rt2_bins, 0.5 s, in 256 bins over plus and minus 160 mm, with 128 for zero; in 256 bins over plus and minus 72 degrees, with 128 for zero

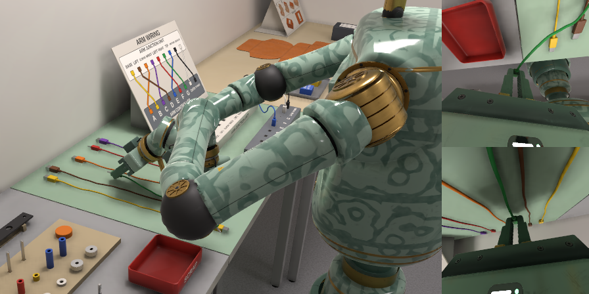R 657 18 31, 71 -3 -70, 4 100 -1, 11. L 330 177 95, -28 12 -95, -38 -92 0, 11. Base. Camera 11 1047 729, 30 -84 -45, -92 -37 7

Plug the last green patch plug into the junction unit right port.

0 110 113 175 94 134 162 255 167 121 139 120 100 145 255 128 128 128
